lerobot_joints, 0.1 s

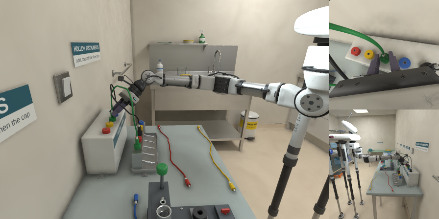R joints 58 88 -83 62 -74 49 -28, 978 -221 1029, 70 32 -64, 42 -91 0, 26. Torso joints 669. Base. Camera 805 550 1325, -7 -94 -35, -100 7 1
{"j1.pos": 57.6, "j2.pos": 88.1, "j3.pos": -83.1, "j4.pos": 62.3, "j5.pos": -74.1, "j6.pos": 48.8, "j7.pos": -27.8, "grip.pos": 23, "t1.pos": 668.8, "forward.pos": 0.0, "left.pos": 0.0, "turn_left.pos": 0.0}

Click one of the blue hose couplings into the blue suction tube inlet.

{"j1.pos": 59.9, "j2.pos": 88.8, "j3.pos": -82.7, "j4.pos": 64.8, "j5.pos": -73.6, "j6.pos": 50.1, "j7.pos": -27.4, "grip.pos": 23, "t1.pos": 668.8, "forward.pos": 0.0, "left.pos": -0.2, "turn_left.pos": 0.0}
